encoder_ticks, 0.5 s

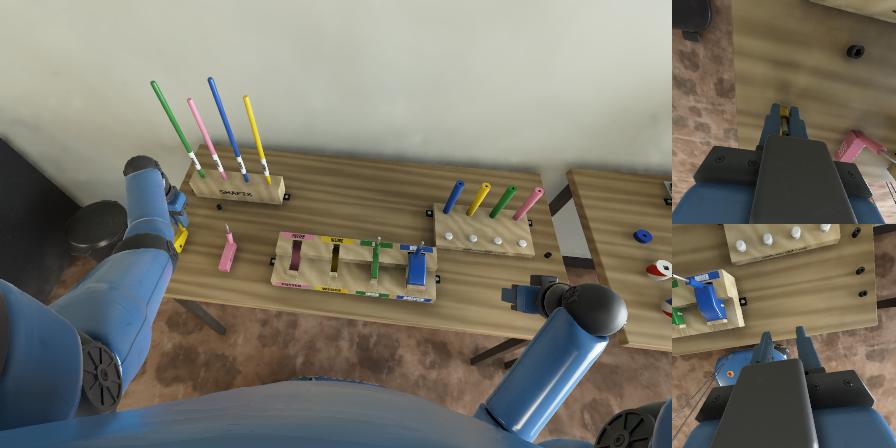R joints 33 -13 133 13 -100 -29, 378 -350 188, 41 1 -91, 1 -100 0, 34. L joints 32 39 41 0 -80 -33, 555 518 50, 0 0 -100, 0 -100 0, 14. Torso joints 641. Base. Camera 98 8 872, 52 6 -85, 11 -99 0
2426,1901,3565,2200,912,1721,34,2417,2490,2514,2045,1141,1677,14,641,0,0,2048

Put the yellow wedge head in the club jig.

2427,1901,3565,2200,912,1720,34,2406,2418,2701,2052,1027,1687,0,641,0,0,2048
